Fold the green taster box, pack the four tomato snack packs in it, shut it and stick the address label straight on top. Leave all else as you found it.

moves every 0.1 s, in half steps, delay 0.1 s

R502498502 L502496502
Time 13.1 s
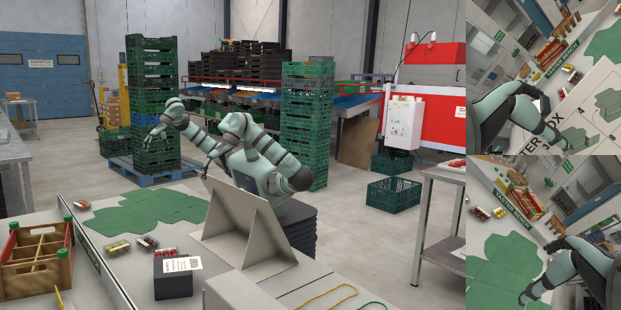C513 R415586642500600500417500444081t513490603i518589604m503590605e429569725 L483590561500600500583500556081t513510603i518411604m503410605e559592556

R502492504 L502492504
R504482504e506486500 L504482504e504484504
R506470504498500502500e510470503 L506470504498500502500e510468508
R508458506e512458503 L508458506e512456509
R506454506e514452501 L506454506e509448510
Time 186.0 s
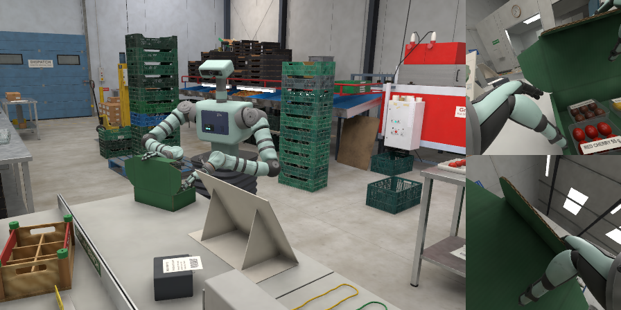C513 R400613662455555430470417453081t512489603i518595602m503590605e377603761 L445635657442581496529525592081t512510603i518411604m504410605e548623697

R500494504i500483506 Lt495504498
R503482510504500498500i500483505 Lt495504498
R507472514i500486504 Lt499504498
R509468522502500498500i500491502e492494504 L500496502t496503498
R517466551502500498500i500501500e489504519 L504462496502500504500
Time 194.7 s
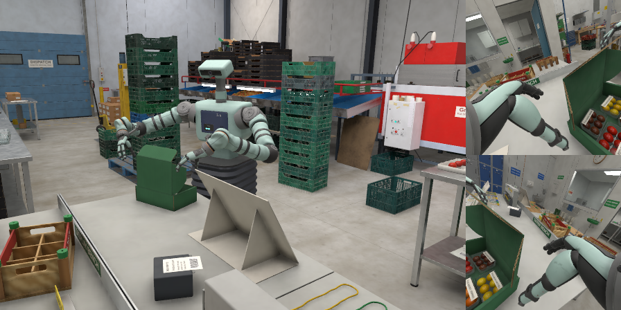C513 R368606688543588481482487402081t513490603i518589604m503590605e356590791 L447607638464588531581513557081t513510603i518411604m504411605e540598674

R492490492499466514500 L494490492486534495500
R494490492497464514500 L494490492486534497500
R494490492495466514500 L494492492486534499500
R494490492495466514500 L494492492484534499500
R494490494493466514500 L496490492484534499500
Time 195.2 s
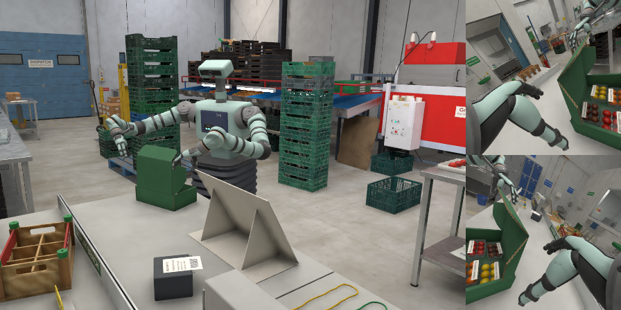C513 R366605686536593491518484403081t513490603i518589604m503590605e358587781 L446605634477593528595516525081t513510603i518411604m504411605e531593671

R496490492493466514500 L494490494486534501500
R503494490493470512500 L490492497488530501500
R515498485493474510500 L480496507488526501500
R546508468496484506500 L452508530492516502500
R570516458 L435516549e453520512
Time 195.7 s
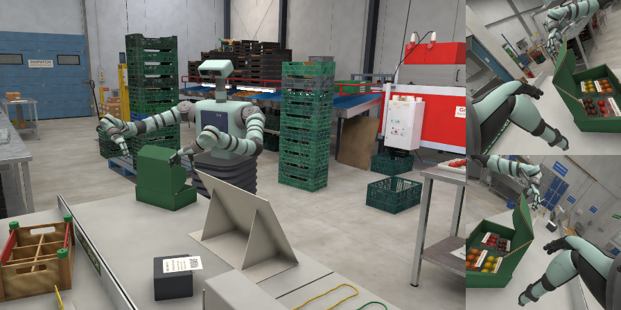C513 R370605680529596494544481412081t513490603i518589604m503590605e361586771 L439605636482596524598519498081t513510603i518411604m504411605e521590670

R551510473 L456510536
R518500493 L487502515
hold
L502496502
hold
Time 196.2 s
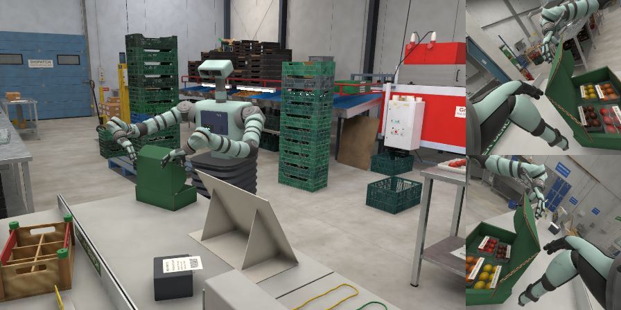C513 R376607677529596494544481412081t513490603i518589604m503590605e363588768 L433607640482596523598519498081t513510603i518411604m504411605e517592671

R504498502 L500498504
R516500499502500500500 L489500511502502500500
R528502495502502498500 L481502521502502498500
R534504496 L477504527502502498500
R536504496502502500500 L477504529
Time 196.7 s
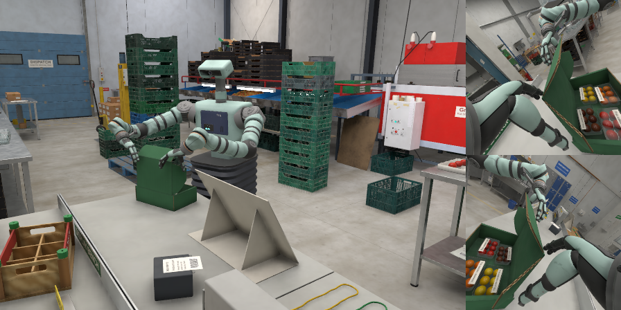C513 R381608676529595495543482411081t513490603i518589604m503590605e364589768 L429608644484595525598518497081t513510603i518411604m504411605e514593672

R536502496 L482502531
R536500498 L488500533
R538500498 L486498535
R536500500498500500500 L486500535498500502500
R531504514488500505500t501502501 L502504536490500507500
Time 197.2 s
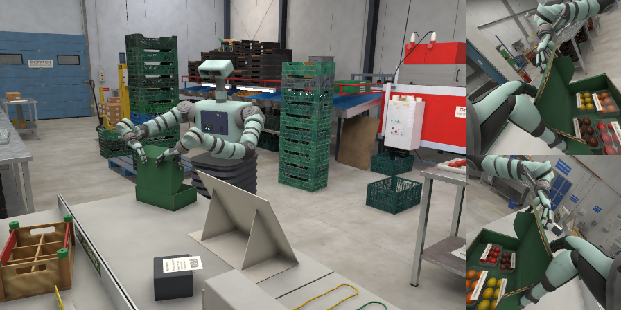C513 R391609675529596495542483411081t511487602i518589604m503590605e365591767 L424609652483596524598518497081t512513602i518411604m504411605e514596673

R531508530477500513500t502503501 L518508539481500517500
R530512538471500517500t503505502 L522512539477500521500t502496502
R528516535471500517500t503506502 L524516539475500521500
R526520531473502515500t503507502 L522520535475500519500t503495502
R524524531475500513500t503506502e518554549 L520524533477500519500t504494502
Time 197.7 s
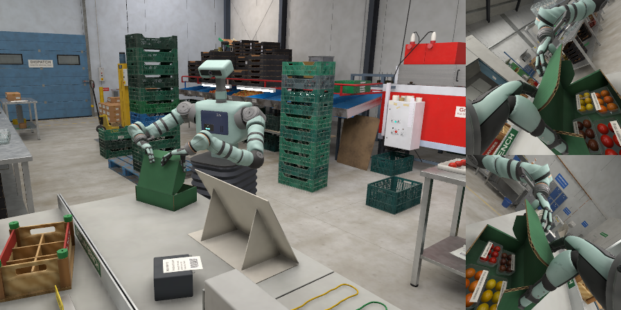C513 R397613683516594470545466417081t512488603i518589604m503590605e364602782 L430613661466594504594534491081t511513602i518411604m504411605e527610680

R520526531475500513500 L520528531479498519500
R521530529477500513500t503504502 L519530529481498517500t503495502e529556554
R519532527479500511500 L517532527483500515500t503496501
R515536523484500507500 L515536523487500511500
R513540517490500505500 L511540519492500508500
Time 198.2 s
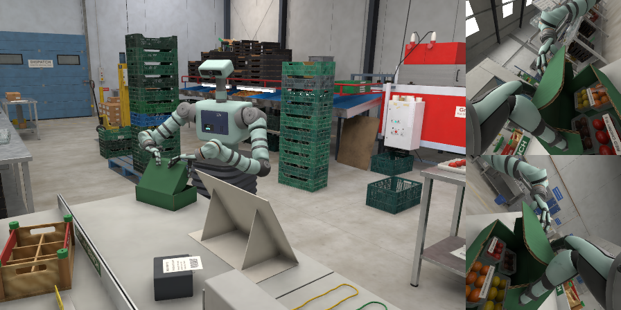C513 R402621690508587452549455426081t513490603i518590604m503590605e370615795 L434621668453587488588545484081t513510603i518411604m504411605e536623694

R509538510 L507538512
R506524504 L504524506
Ri500498501
Lt502498500
R502502498t501502501i500497501 L500502500
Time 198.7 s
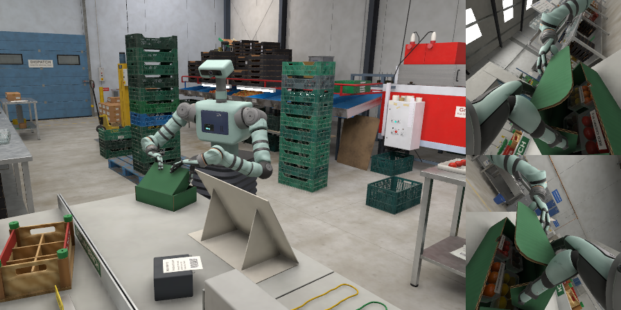C513 R403626692507586450550454427081t514491604i518591604m503590605e373618798 L435626670451586487587547483081t513509603i517410604m504411605e538626698

hold
Lt502498500
Rt500502500i501497501 Lt501498500
hold
Rt500503501 Lt500501501i501502501m500501500
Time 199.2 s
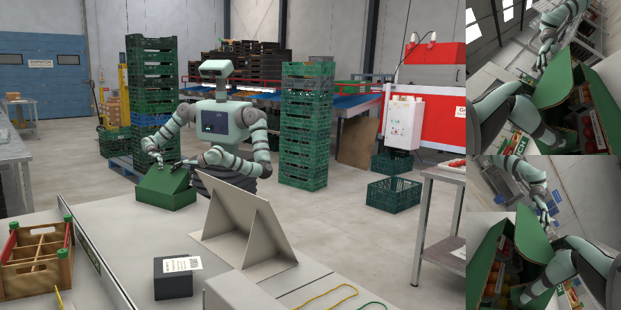C513 R403626692507586450550453427081t513488602i518590604m503590605e373618798 L435626670451586487587547483081t513508603i517410604m504411605e538626698

Ri501496501 Lt500498501i500505502m500503500
R492494504
R473482513t500504501 Li500504501
R459470520500500502500
R453466524t500499500i500501500 L498500502498500500500t501492503i500508502m500506500
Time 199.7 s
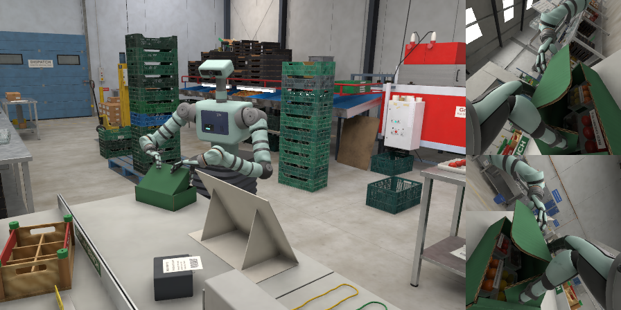C513 R398623694507586450550454427081t513493604i518587605m503590605e369615801 L435626669451586487587547484081t513508603i517412604m504413605e538626698

R461472520t499497499i499502500 Lt500493502m500505500
R482484509 Lt500495502i500506501
L502500502t500498501
Lt499499500i501504501m500499500
hold
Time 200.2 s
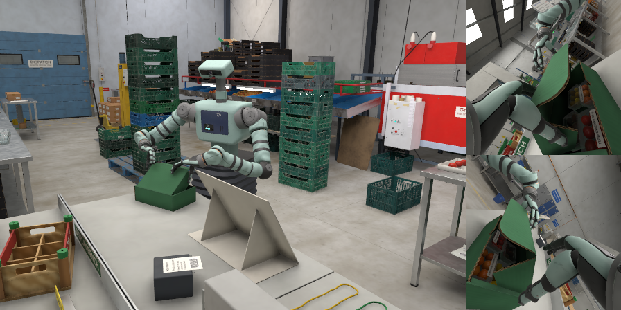C513 R392619696506586450550454427081t513490603i518589604m503590605e366611803 L435627670451586487587547483079t513507604i517413604m504418605e538626698

Ri500501500 Lt499499500
L500498502t500499500
hold
Lt501499501
Li501503501
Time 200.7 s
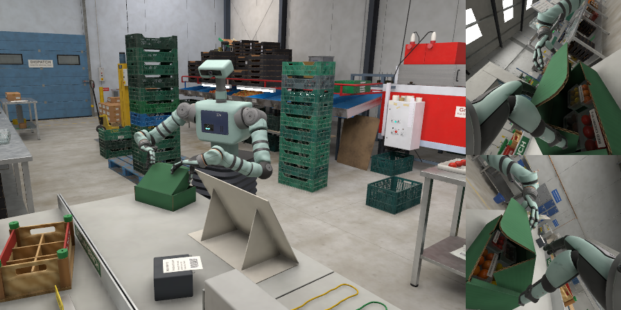C513 R392619696506586450550454427081t513490603i517588604m503590605e366611803 L435627670451586487587547483081t513509604i517413605m504417605e538626698

hold
R500498502
hold
hold
Lm500499500
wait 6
R502494502500502500500t500501500i500499500m500499500
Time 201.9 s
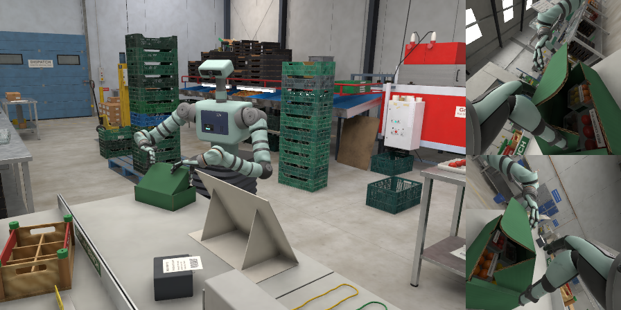C513 R392620696506586450550454427081t513490603i517588604m503590605e366611803 L435627670451586487587547483081t513509604i517413605m504416605e538626698

R506484502508514498500t500510501i500495501m500493500e501502490
R512472503516524495500i500495500m500489500
R514466501518530493500t500508501i500498500m500495500
R516466501516532493500m500495500
R520470501516530493500
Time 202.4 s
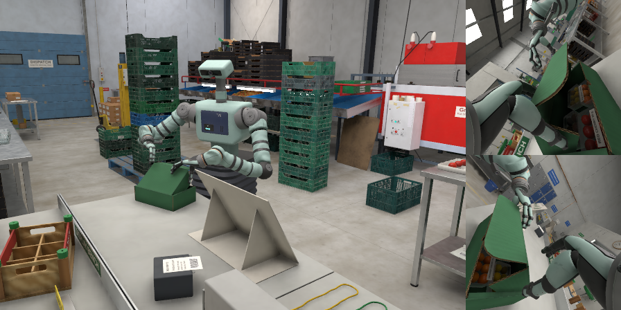C513 R395613697500592461530463412069t513499604i517580607m504581605e365609798 L435627670451586487587547483081t513509604i517413605m504416605e538626698

R524474499516530491500
R528480497517530489500
R530484496517530487500t500503500i500506498m500499500
R532490496515530487500t500512501i500501500m500496500
R532496494513530487500t500499500i501503498m500499500e517500449
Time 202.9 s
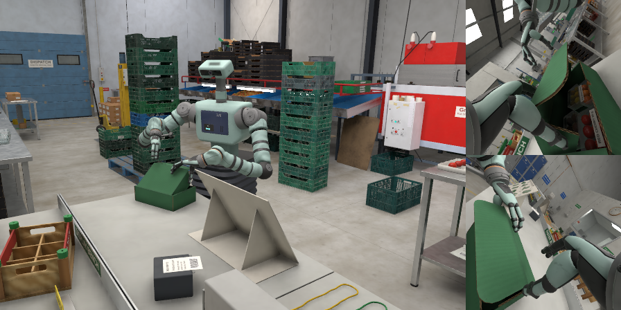C513 R402609696501597476500476403064t513503605i517581607m504578605e366606785 L435627669451586487587547483081t513509604i517413605m504416605e538626698

R532500492513530485500t500497500i501502499m500501500e521502449
R531502490513530485500i500502498m500502500e521500451
R529504487511530485500i500503498
R529506487509532482500i500503498
R527508485509532482500i500504498
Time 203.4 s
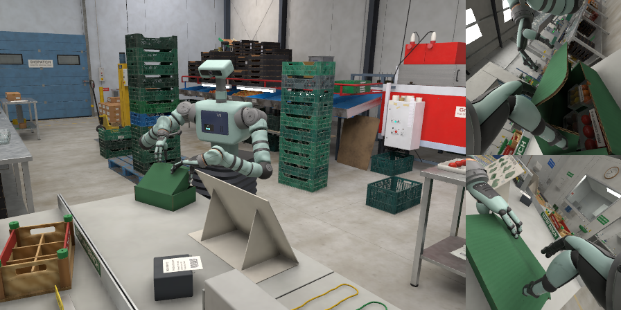C513 R411611693511598486469490406066t513500605i517579607m504579605e372606772 L435627669451586487587547483081t513509604i517413605m504416605e538626698

R523508481509530482500t500509500i500502499m500497500
R519508479505530480500t501520500i500495501m500493500
R517510481503528482500t502530497i500487501m500490499
R518522501503516490500t500493499i500503498m500503500
R517530519 L504494498
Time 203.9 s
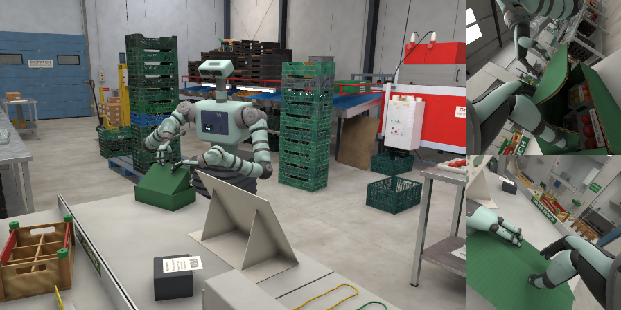C513 R417616688522597488446502416037t514521604i517570608m504571605e378608765 L435627669451586487587547483081t513509604i517413605m504416605e538626698

R509520516i500508497 L525476479
R504506508500500500500t499486499 L540462458500500498500e523472471
Rt499492499 L523478449501504490500t499500500i500498500m500497500e502466460
Rt499496500 L495500450501508482500t499503499i500495499m500494500
Rt500501500 L470518452501508474500
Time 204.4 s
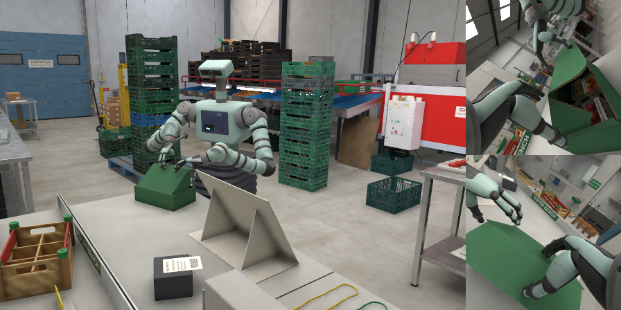C513 R418618690522597488445502416069t512497604i517578605m504579605e379610767 L440623659457590489589540481081t513508604i518414605m504414605e539619689

L456528456500510470500
Rt501503500 L450532457500512470500
Rt500503501 L450534457500512470500
Rt500503501 L452534458498510470500
L456534462498510470500
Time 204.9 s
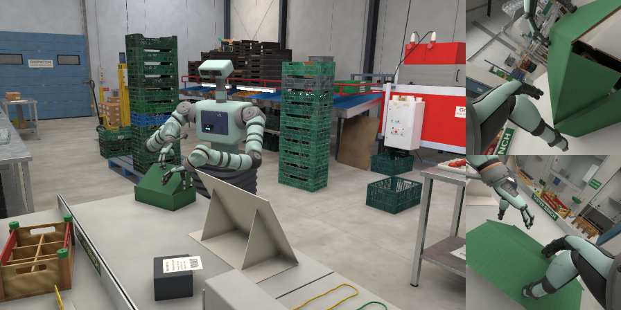C513 R418618690522597488445502416067t513499604i517578605m504579605e379610767 L428633645484598493595514471081t512511603i518411604m504411605e517605678

L465546484497508478500
L474554507497504488500
Rt500502500 L487534511
Rt499502500 L498508506498500498500
Rt499502500
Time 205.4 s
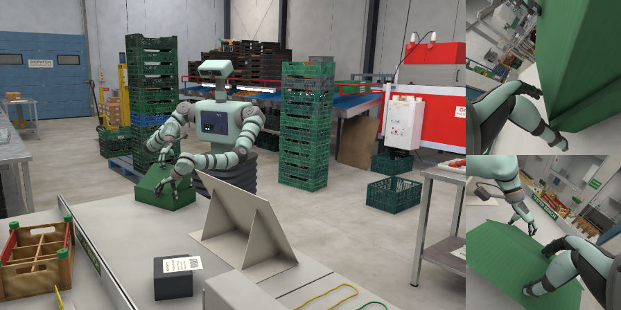C513 R418618690522597488446502416066t513500605i517578605m504579605e379610767 L423643644495600493594502467081t512511603i518411604m504411605e505602679

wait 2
R500498502
R498498502
hold
R500500502
hold
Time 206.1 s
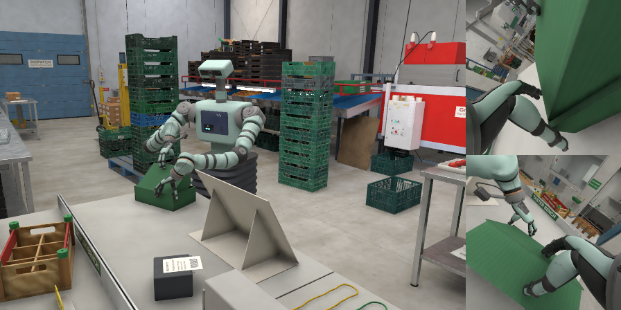C513 R418619690522597488445502416066t513501605i517578605m504579605e379611767 L423643644495600493594502467081t512511603i518411604m504411605e505602679

hold
R500506506490500507500t499501500m500499500 L502496508
R497514510477500515500 L501496514
R496518506473500519500t499500500
R496520500473500519500
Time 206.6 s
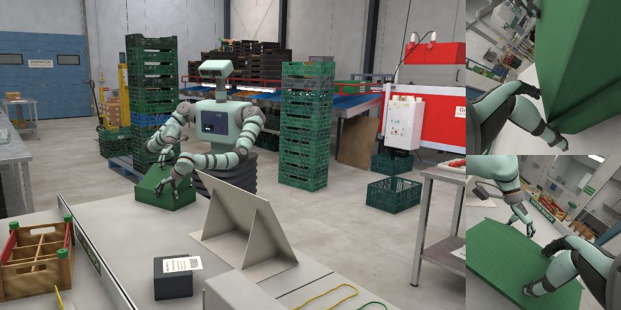C513 R417621691515596477446489417066t513501605i517578605m504579605e379614772 L423643645495600493594502467081t512511603i517411604m504411605e506603679

R492524492477498515500
R489526485483498511500 Li501499500
R485526481494500504500
R485524479502500498500t498503500 L502498502
R489526485500500500500
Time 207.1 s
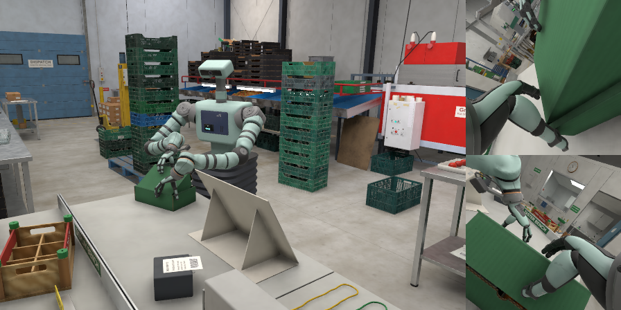C513 R414628687507593464448473419069t514497604i517578605m504579605e377615776 L423643645495600493594502467081t512511603i517411604m504411605e506603679

R496530496496500502500t498506500
R504530508498500502500 L502496504500500500500i502499500
R511522519504502498500t498507501
R523492529512502499500e512508495 L500498502
R530462534516502501500t499506501m499493501e517504479
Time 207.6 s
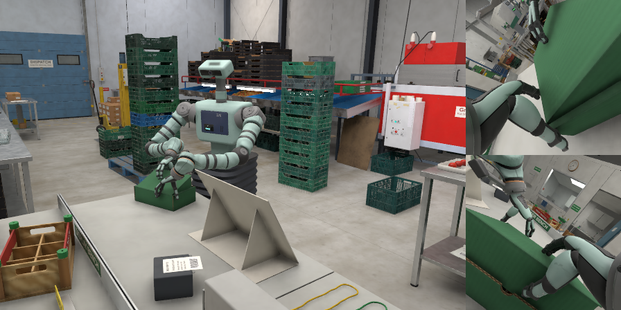C513 R415634688507594466447474419070t512499604i517580605m504584604e379618778 L423643645495600493594502467081t512510603i518411604m504411605e506603679

R523466523t500502501 Li499500500
R509486510504500500500t501498500m500499500
hold
hold
R502502506
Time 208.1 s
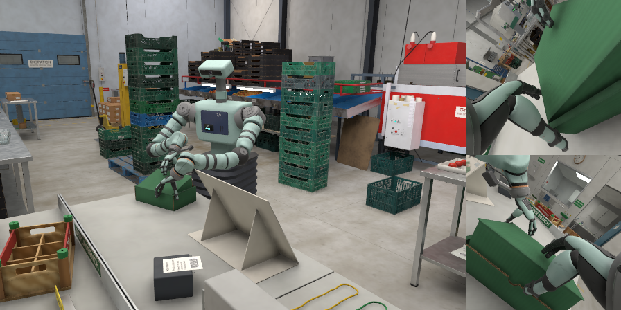C513 R419629692506596472447479418065t512501605i517579605m504578605e381618776 L423643645495600493594502467081t512511603i518410604m504411605e506603679

R503508510502500500500
R505514510506500500500t501499500
R507518510510500501500
R508522508514502501500
R506520506514502501500m499497501
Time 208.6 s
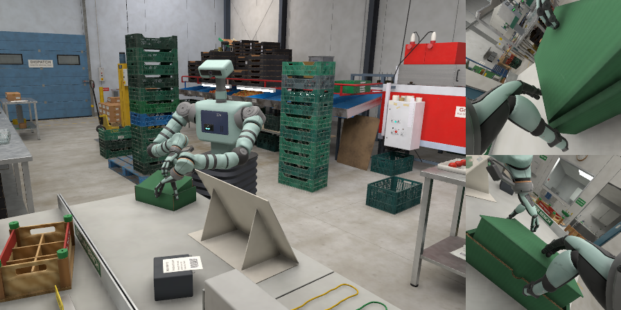C513 R420632694506597477447483417067t513500605i517579605m504581605e383620776 L423643645495600493594502467081t512511603i518410604m504411605e506603679

R504512504508500500500m499496501
hold
Rm499495501
hold
R502500504502500500500m499494500
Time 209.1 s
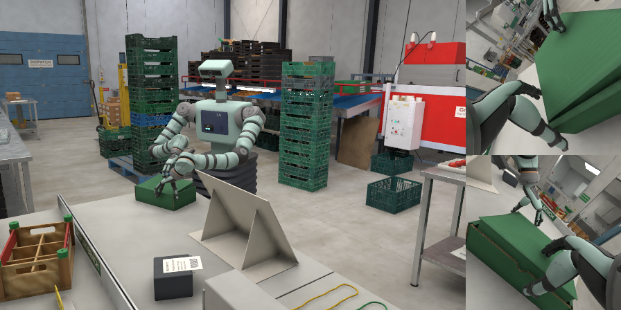C513 R420635695505598481447487416068t513500605i517579605m503581606e384620776 L423643645495600493594502467081t512511603i518410604m504411605e506603679

R502508504510502501500
R502512502514502501500m500494500
R502508502510500501500m500495500
hold
R502498502
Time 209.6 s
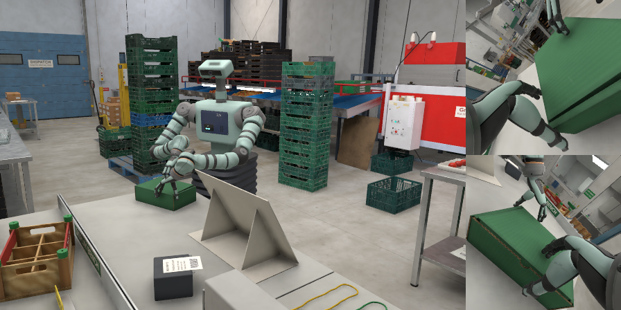C513 R420637695504599489447492416066t513500605i517579605m503577605e386621774 L423643645495600493594502467081t512511603i518410604m504411605e506603679

hold
hold
R502506502506500500500
R502512502510500501500m501498500
R502512502
R502510502m501499500 L502490502
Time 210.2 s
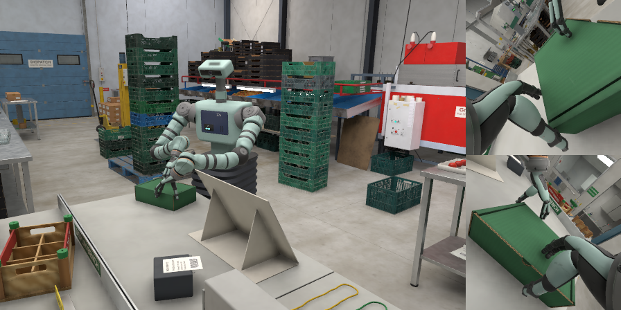C513 R420639695503600493447496416065t513500605i517579605m503577605e387621773 L423643645495600493594502467081t512511603i518410604m504411605e506603679

R502508502 L510452497502496502500
R502500502502500498500m500500501 L522418493504492502500
R502462502e501492482 L540420502510484507500
R502428500m500500501e508488470 L555438517517478511500
R502442500m500501500 L563452527521474511500
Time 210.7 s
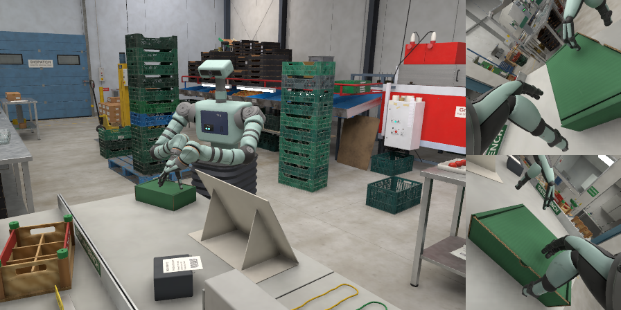C513 R420632695504600493446496416065t513500605i517579605m504577605e388620770 L431627646491600499597509479081t512511603i518411604m504411605e518601675

L563460529521472513500
Rm500501500 L560464531521472513500e575522512
L555466531521476511500e567518515
L533478520514486507500
R498496502
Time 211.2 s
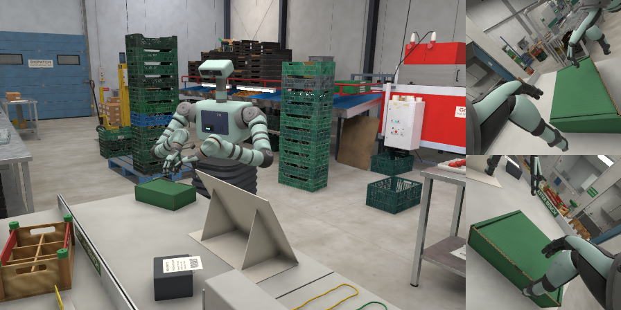C513 R421629695504600493446496416066t513500605i517579605m504578605e388620769 L445618654479597512598521503081t512511603i518411604m504411605e537605678

hold
hold
hold
hold
R502496504 L502496504
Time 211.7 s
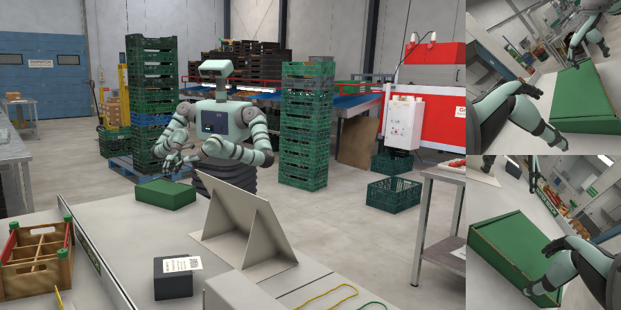C513 R420629695504600493446496416066t513500605i517579605m504578605e388620769 L445618654479597513598521503081t512511603i518411604m504411605e537605678

R502496504
hold
hold
R478488497496486498500 L516468497496484502500t500498501i500503501m500503500
R456480492492470496500 L531438490492468504500t500493501i500508501m500508500
R450476491490464495500 L535428488492464504500t500489501i500511501m500512500
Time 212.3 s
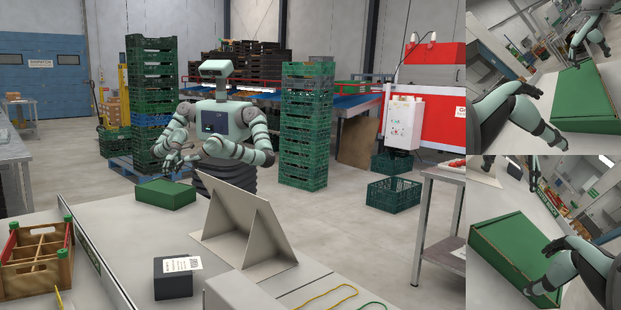C513 R418628694505600492453496412066t513500605i517579605m504578605e381616772 L447614652477597509597522511081t512510603i518412605m504412605e542603678

R448476493490464495500 L535428490492464504500t500488501i500512500m500512500
R448476491490464495500 L535432488490464503500i500511500m500512500e532476496
R448480489490464495500 L537436484490466505500t500493499i500512500m500512500
R448482489490464495500 L539440482492466506500t500496498i500511500m500511500
R448484489490464495500 L543444482492464504500t500493499i500505500m500505500
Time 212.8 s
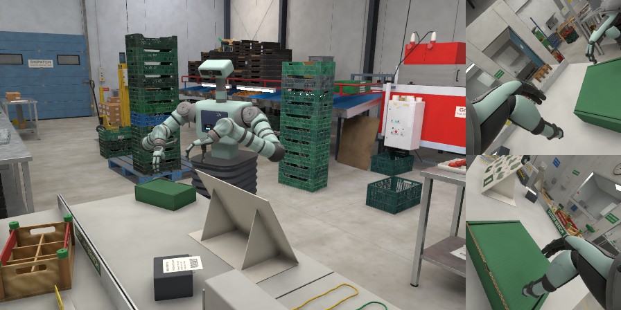C513 R403622691513598487486489402066t513500605i517579605m504578605e368608782 L457596648473596491587528541053t512496605i517430605m504430605e553595677

R448488489490464495500 L547450482490464503500t500498500i500501500m500501500
R448490489490464495500 L549456480490464503500t501489500i500507499m500504499
R447492487490464495500e492490500 L553460477492464504500t500498500i500502500m500502500
R445494487490464495500e499494490 L555466475492466504500t500495500
R447494487490464495500 L557474473490466503500t500492499i500504500m500503500e527490511
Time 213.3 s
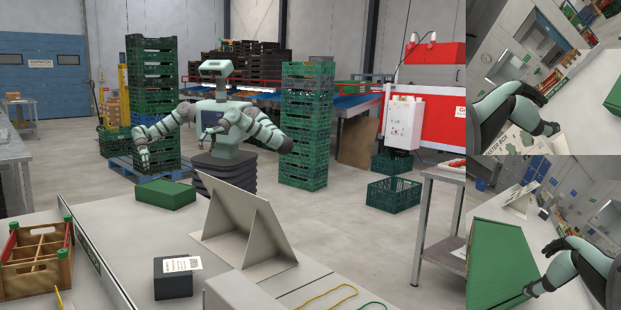C513 R389620687524596485519480404066t513500605i517579605m504578605e365604784 L471583641475593474566536566038t513488605i517438605m504436605e562587678

R450494489490466497500 L562478471490464503500t501480496i500512497m500507498e529494514
R472496495494480500500 L566482469490464503500t500498500i500501500m500501500e529492516
R492496500498494500500 L568486467490464503500t500505501i500495501m500498501
L568486469490464503500m500496501
L566486469492464502500
